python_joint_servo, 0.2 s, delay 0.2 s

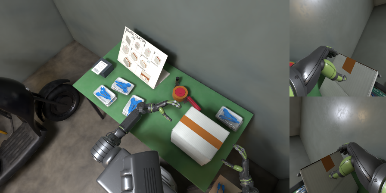R joints 7 24 14 76 132 -75 -35, 454 -257 193, 4 100 1, 83 -3 56, 86, tips 15 -3 124, 21 97 125, 4 98 125, -12 98 121, -28 98 106. L joints 8 18 -3 85 128 -59 -39, 470 117 187, -2 -100 -5, -82 4 -56, 82, tips 15 1 125, 21 -95 125, 4 -96 125, -12 -99 121, -27 -99 105. Torso joints 452. Base. Camera 47 -91 1311, 32 34 -89, 63 -77 -7
right.servo_j([0.114, 0.411, 0.243, 1.330, 2.304, -1.314, -0.611])
right.gripper.move(0.086)
right.move_thumb(0.015, -0.003, 0.124)
right.move_index(0.021, 0.097, 0.125)
right.move_middle(0.004, 0.098, 0.125)
right.move_ring(-0.012, 0.098, 0.121)
right.move_little(-0.028, 0.098, 0.106)
left.servo_j([0.140, 0.321, -0.056, 1.480, 2.232, -1.034, -0.673])
left.gripper.move(0.082)
left.move_thumb(0.015, 0.001, 0.125)
left.move_index(0.021, -0.095, 0.125)
left.move_middle(0.004, -0.096, 0.125)
left.move_ring(-0.012, -0.099, 0.121)
left.move_little(-0.027, -0.099, 0.105)
torso.move(0.452)
base.move(0.000, 0.000, 0.000)

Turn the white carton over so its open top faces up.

right.move_thumb(0.015, -0.004, 0.124)
right.move_index(0.021, 0.098, 0.125)
left.servo_j([0.132, 0.300, -0.049, 1.471, 2.257, -1.061, -0.685])
left.gripper.move(0.086)
left.move_thumb(0.015, 0.004, 0.124)
left.move_index(0.021, -0.097, 0.125)
left.move_middle(0.004, -0.097, 0.125)
left.move_ring(-0.012, -0.098, 0.121)
left.move_little(-0.028, -0.099, 0.105)
